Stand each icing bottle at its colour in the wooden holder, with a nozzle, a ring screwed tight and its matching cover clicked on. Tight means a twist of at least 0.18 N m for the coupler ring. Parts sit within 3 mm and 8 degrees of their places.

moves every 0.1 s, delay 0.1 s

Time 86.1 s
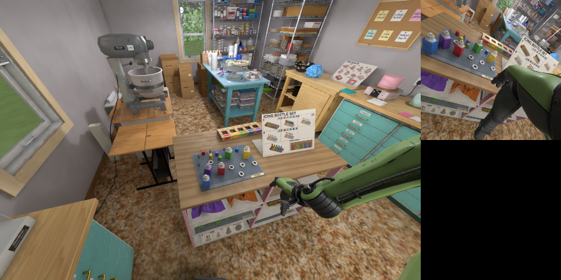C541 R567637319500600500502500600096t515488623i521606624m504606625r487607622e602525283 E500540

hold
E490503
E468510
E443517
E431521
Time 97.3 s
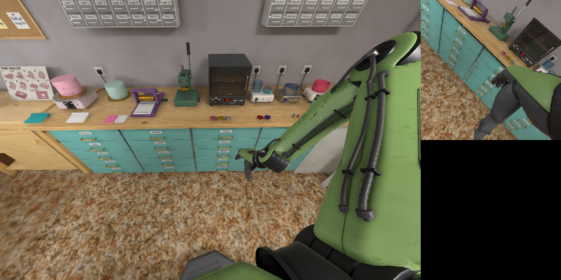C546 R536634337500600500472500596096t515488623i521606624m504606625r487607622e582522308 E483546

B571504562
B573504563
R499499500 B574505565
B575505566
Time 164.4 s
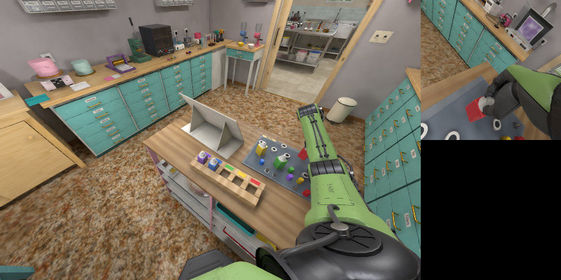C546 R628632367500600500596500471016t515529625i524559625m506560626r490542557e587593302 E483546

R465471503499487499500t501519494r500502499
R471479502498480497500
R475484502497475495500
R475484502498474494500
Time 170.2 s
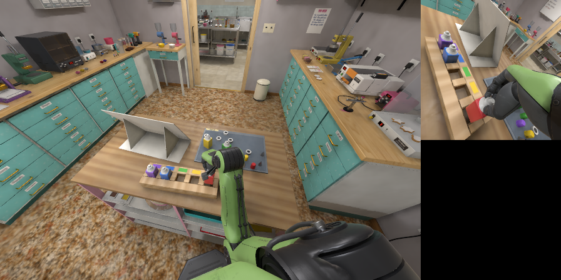C546 R498631333500600500456500590015t514529624i524558625m505560625r490544556e522635263 E483546

R498505499
R499505499
R500505500
R500505500
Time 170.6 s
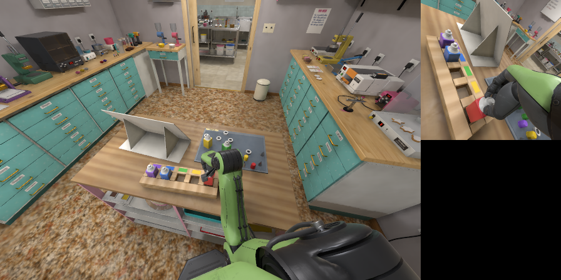C546 R497634332500600500455500589015t514529624i524558625m505560625r490544556e522635261 E483546

R500505500
R500505500
R500505500
R500505499
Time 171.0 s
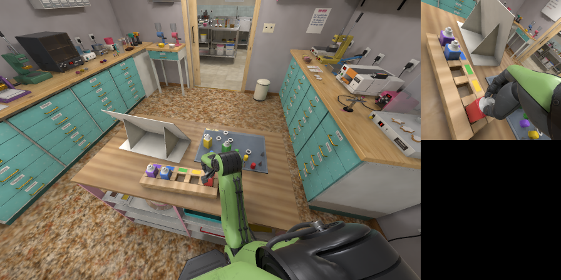C546 R497636333500600500455500589015t514529624i524558625m505560625r490544556e522635259 E483546

R500506500
R500505500
R500505500500501500500t503518495m500490495
R500505500
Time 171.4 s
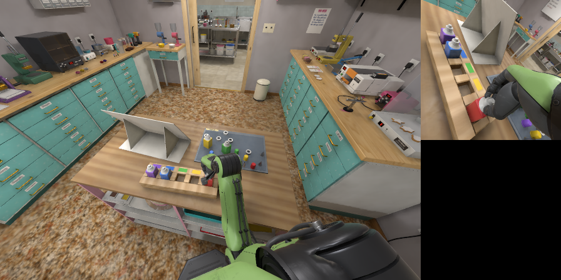C546 R497639332500600500455500589015t514529624i524558625m505560625r490544556e523636257 E483546

R500505500
R500505500
R500506500
R500505500
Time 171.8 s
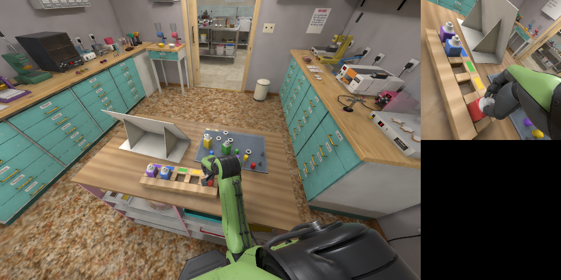C546 R497641332500600500456500590015t514529625i524558625m506560625r490544556e523636256 E483546

hold
hold
hold
Rt501510498i499496499m500495498
Rt500501500i500499500m500499500
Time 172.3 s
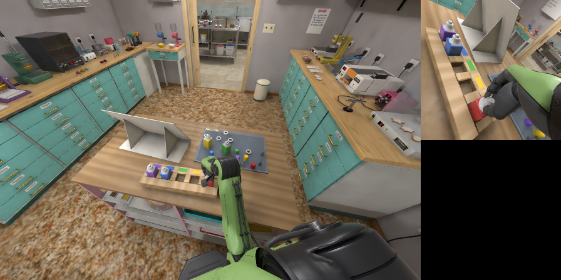C546 R497642333500600500456500590015t514529625i524558625m506560625r490544556e523636255 E483546

R501500500t500499500i500501500m500501500
R501497501t500498500i500503500m500503500
R501485502t500497500i500504500m500504500
R502474505500501500500t500494500i500510500m500508500r500499502
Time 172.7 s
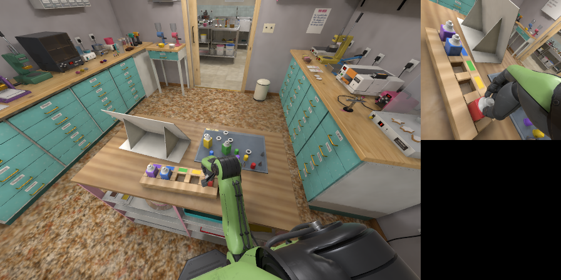C546 R497641332500600500456500590020t514526625i524561625m506562625r490544556e523636255 E483546

R509476518500507500500t501493499i500512499m500509500r500498506
R516484534499513500500t501496499i500509500r500497506
R521493545499517500500r500498507
R523500548500518500500t500501500r500499505
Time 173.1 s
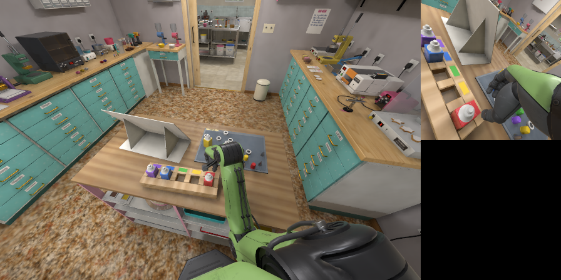C546 R502632342500600500468500595037t515520624i524572625m506571625r490541561e526634268 E483546

R524503549501517500500
R523503549501515500500r500500502
R523504549501514500500m501501500
R524504548501513500500
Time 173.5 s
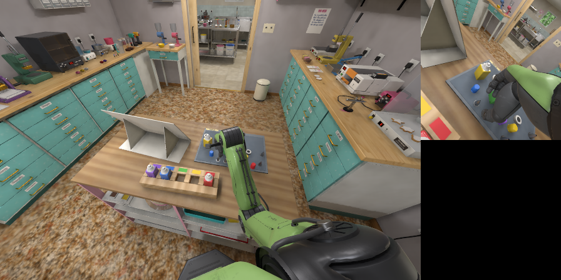C546 R512633363500600499491500600036t515521624i524572625m506572625r490540566e535629283 E483546

R523505545501511500500
R521505541501509500500
R517504533500507500500
R513503525500505500500
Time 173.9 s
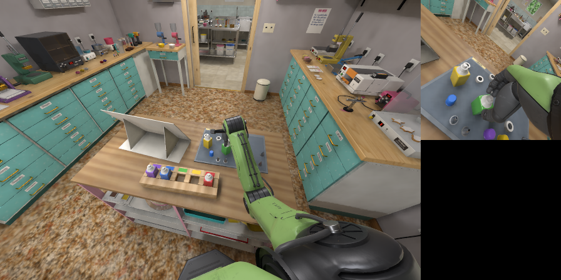C546 R521635381500600499507501600037t515521624i524572625m507573625r490540566e540623294 E483546

R507502514
hold
R501500500501500500500
hold
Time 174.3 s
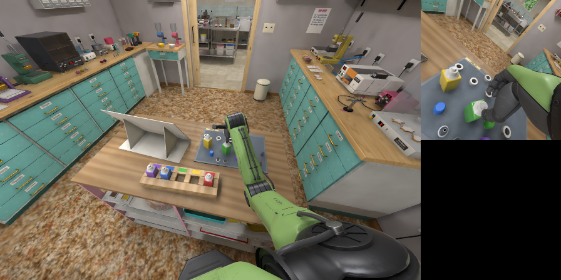C546 R523636386500600499510501599037t515521624i524572625m507573625r490540566e541619299 E483546

R500502500
R500510501
R500519502500499500500
R500521502
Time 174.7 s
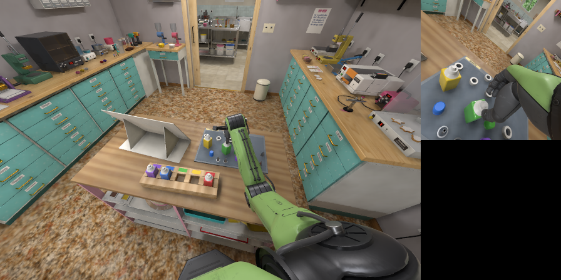C546 R524638386500600500510500600037t515521624i524572625m507573625r490540566e542620298 E483546

R500516501501499500500
R500509500
hold
hold
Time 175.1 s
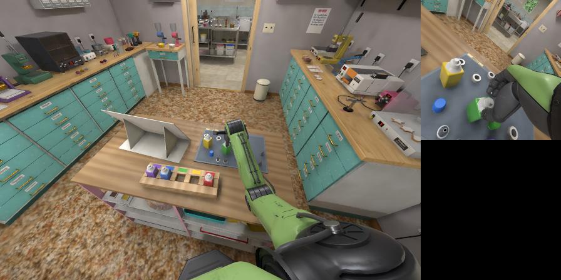C546 R524644387500600501509499600037t515521624i524572625m507573625r490540566e542621296 E483546

hold
Rt500505500i500495500m500495500
hold
Ri500495500m500495500
Rt500504500i500495500m500495500
Rt500499500i500495500m500495500
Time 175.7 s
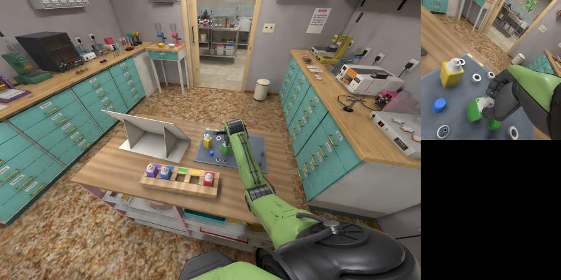C546 R524644387500600501509499600028t515525624i524568625m507568625r490540566e542622296 E483546

Ri500494500m500495500
Ri500494500m500495500
Ri500494500m500495500
Ri500494500m500495500
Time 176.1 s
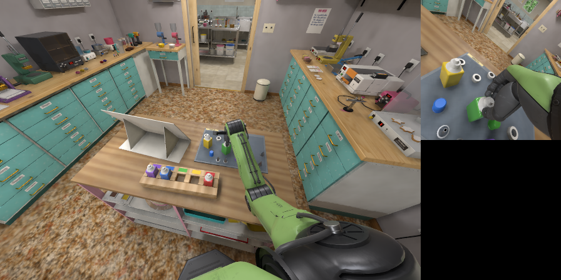C546 R524644387500600501509499600022t515525624i524561626m507562625r490540566e542622296 E483546

Ri500494500m500495500
Ri499497500m500494500
Rt501508499i499497499m499498499
Rt501516496i498495497m499497497r500500497
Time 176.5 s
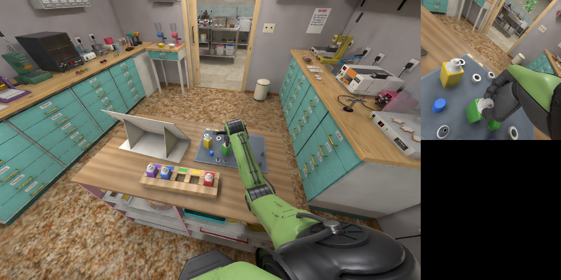C546 R524644387500600501509499600019t515523625i524556626m507557626r490540566e542621296 E483546

Rt502522495i498493497m499495496
Rt502519495m500493496r500500497
Ri498490496m500491496r500500497
Ri498489496
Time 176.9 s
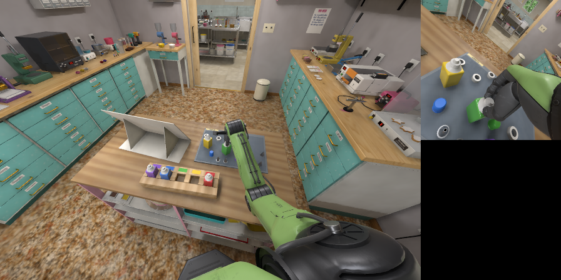C546 R524644387500600501509499600016t515527624i523557626m506558625r490540563e542622296 E483546

Rt501517495r500500497
hold
R500493500r500501497
R500482500500501500500
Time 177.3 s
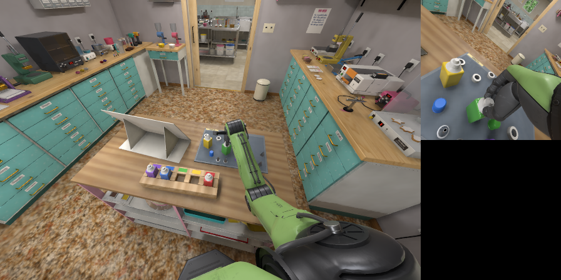C546 R524644387500600501509499600015t515526624i524556626m507557625r490540560e542622296 E483546

R497473494500500500500
R493470482499498500500t502518495r500501498
R487476469499495500500
R482487458500492500500
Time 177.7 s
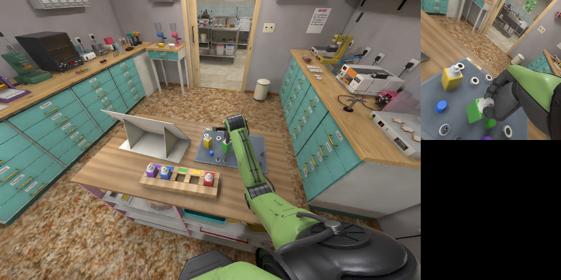C546 R522635383500600500508500600015t514526624i524556626m507557625r490542557e541621297 E483546

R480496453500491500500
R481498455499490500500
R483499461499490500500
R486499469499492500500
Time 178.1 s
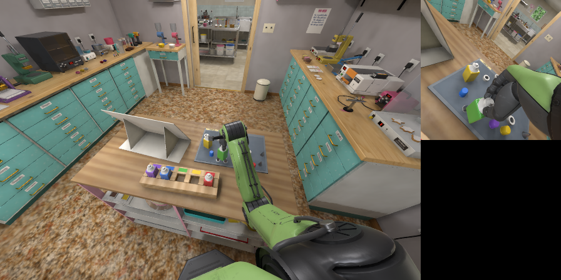C546 R515631366500600501496499600015t514526624i524556626m507557625r490542556e538627287 E483546

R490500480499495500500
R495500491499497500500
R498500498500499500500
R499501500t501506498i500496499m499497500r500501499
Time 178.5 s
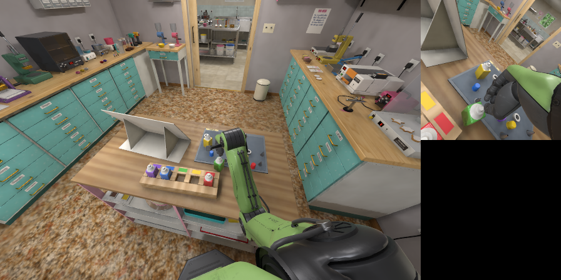C546 R511631357500600500487500599000t516539621i522549623m506551622r490542556e536630281 E483546

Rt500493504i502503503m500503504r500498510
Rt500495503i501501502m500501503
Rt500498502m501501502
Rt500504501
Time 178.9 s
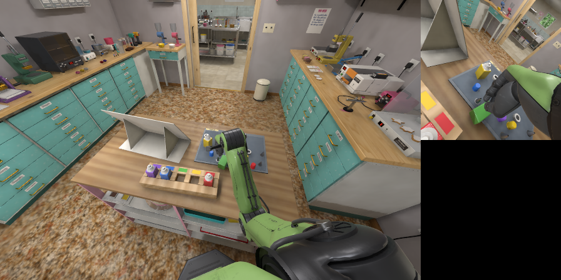C546 R511631357500600500487500599001t515535624i524551626m506551625r490540563e535630281 E483546

Rt500502500i500503500m500504500
R506503505500503500500t500492500i501515501m500515500
R515507512500508500500t500484500i501519501m500520500
R519510515500510500500i500516500m500517500
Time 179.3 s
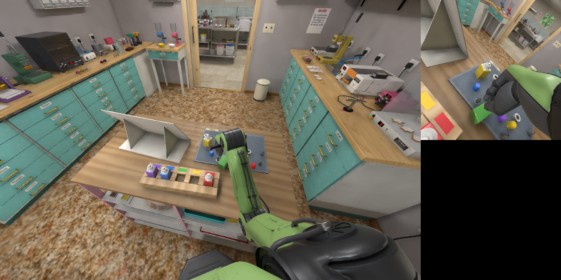C546 R512632357500600500489500599004t515536624i524554626m506555625r490540566e536630281 E483546

R518510514500508500500i500510499
R512507509500505500500
Ri500503500
hold
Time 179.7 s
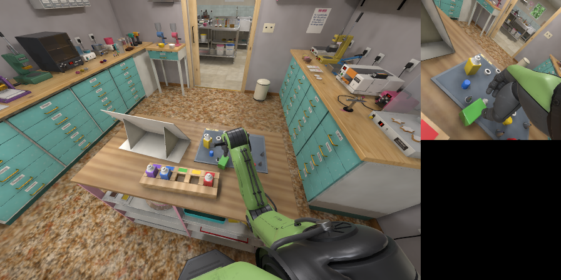C546 R518636363500600500500500600035t515522624i524571625m506572625r490540566e542629283 E483546

R500500500500500500500
R501500500
R508493500500504500500
R519482500500509500500
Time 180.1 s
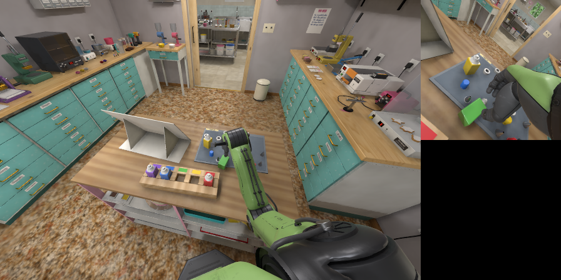C546 R519636363500600500501500600036t515521624i524572626m506572625r490540566e542629283 E483546

R527477500500514500500
R532477501500516500500
R531481500500516500500
R526484500500514500500
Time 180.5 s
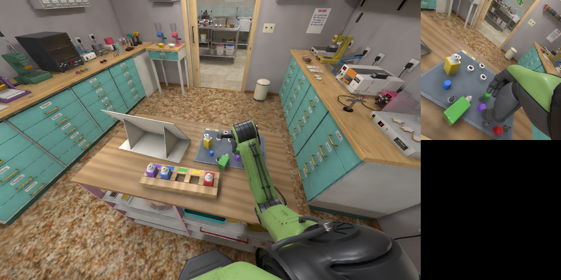C546 R530627363500600500522500598036t515521624i524572626m506572625r490540566e550626287 E483546

R516491500500509500500
R507496500
hold
hold
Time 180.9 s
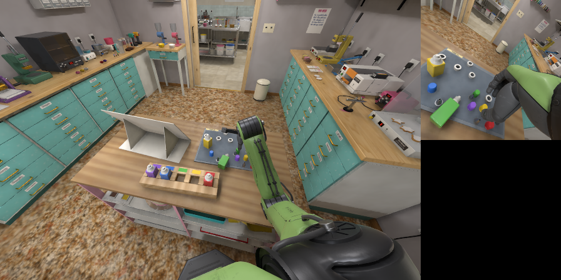C546 R536623363500600500532500595036t515521624i524572626m506572625r490540566e555623290 E483546

hold
hold
hold
R500501500
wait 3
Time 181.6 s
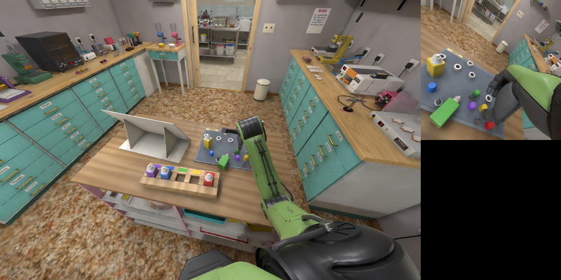C546 R536623363500600500532500595036t515521624i524572626m506572625r490540566e555623290 E483546

Rt500498501i500503501m500498500
Rt500490502i498512502m499487492
Rt500478501i496524501m499474473
Rt500472498i494527498m500474462
Rt500476497i494521496m501487464
Ri495510496m501498478
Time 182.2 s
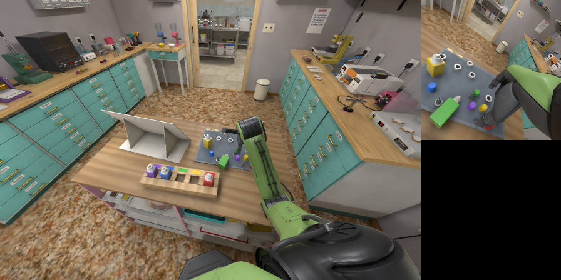C546 R536623363500600500532500595055t515502626i520596627m505547599r490540566e555623290 E483546

Rm500499490
Rm500499494
Ri500501500
hold
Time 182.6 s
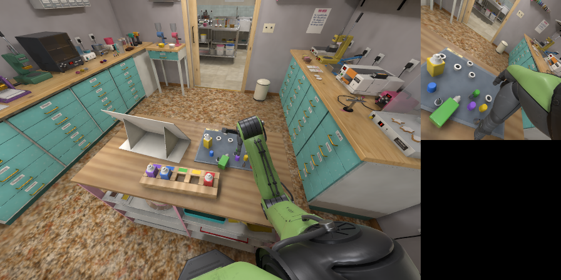C546 R536623363500600500532500595072t515488623i515605623m506544577r490540566e555623290 E483546

hold
hold
hold
R513502502506501498500t500505502i499488502
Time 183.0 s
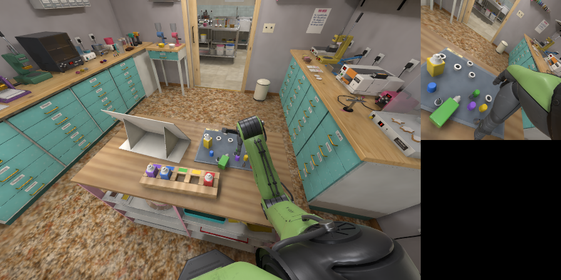C546 R536623363500600500532500595072t515488623i516606624m506544574r490540566e555623290 E483546

R525505503513501496500t500512502i499482502
R530505501516499495500t500512501
R528503500516497495500t500511500i500489500
R524502499516494495500t500507500i500490500
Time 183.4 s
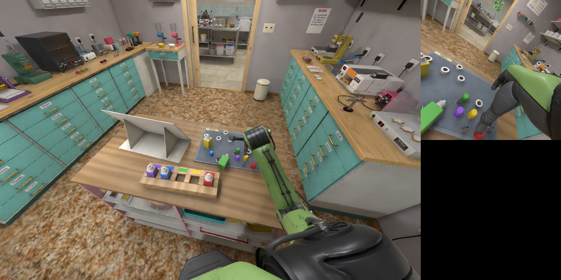C546 R546625364506598518531481593053t515498625i515589626m506544574r490540566e566624282 E483546

R521502498515492494500i500489500
R518502497513490494500t499503498i500489500
R516503497511488495500t499508499i500495500
R513505498509486495500t500510500i500494500
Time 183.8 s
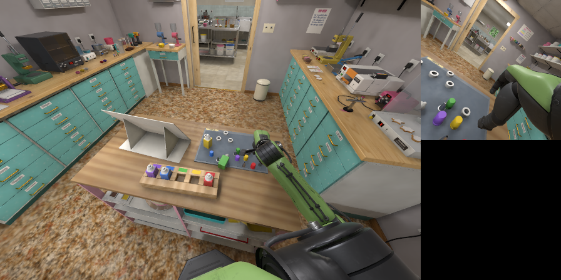C546 R555626364511592538517460590040t515505625i515576626m506544574r490540566e587618269 E483546

R511506499507484496500t500511500
R510507499505483496500t500511500
R510508500502483497500t500501500i500496500
R511509502500483498500t501505499i501492498m500500499r500500499
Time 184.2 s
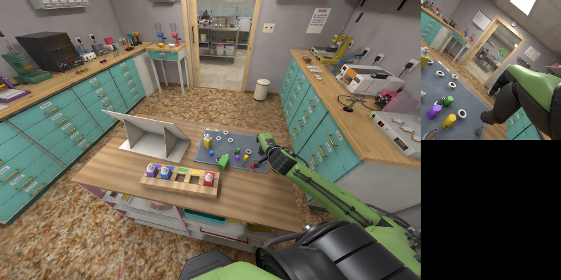C546 R560628364506587549493452587025t515518624i515572626m506543574r490540566e605601262 E483546

R511509503499483499500t500504500i500500499m500501500r500500499
R513510503497483499500t501507499i501496499m500500499
R516511502495483500500t500502500i499504501m500500501r500500501
R519512501492484502500t500502500i500498500r500500501
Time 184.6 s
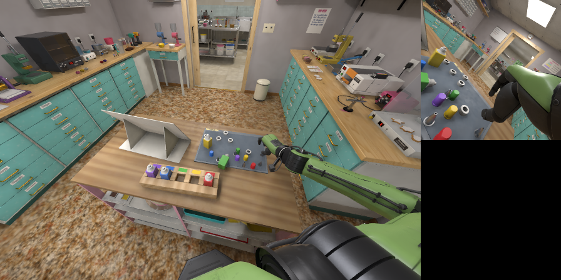C546 R565633365496589546471455584018t515523624i516568625m506544574r490540565e615580265 E483546

R522512499490485503500t499499501i499503501
R525512496488487503500t500499500
R528511492487489503500t500499500
R530512488485491504500i500501500
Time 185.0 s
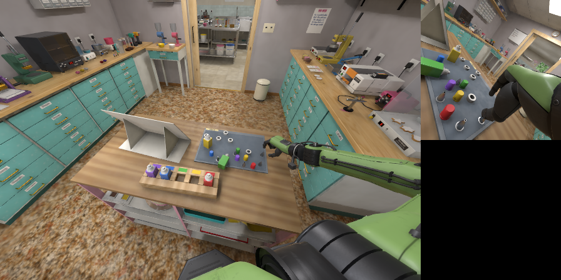C546 R574638363484594531455466582020t515522624i515571626m506543574r490540566e617563272 E483546

R531511484484493504500
R531511481483495504500
R531510479483496503500
R530509477483497503500
